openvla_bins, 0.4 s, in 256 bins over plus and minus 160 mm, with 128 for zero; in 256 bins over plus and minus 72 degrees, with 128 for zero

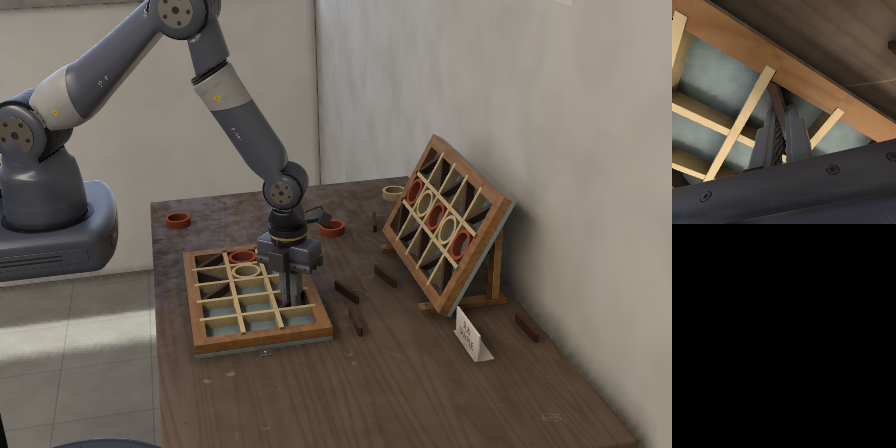R -81 138 1499, 2 92 40, 87 18 -45, 7. Base. Camera 755, -2 -91 -41

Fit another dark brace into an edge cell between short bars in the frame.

128 125 127 128 127 128 46 128 128 128
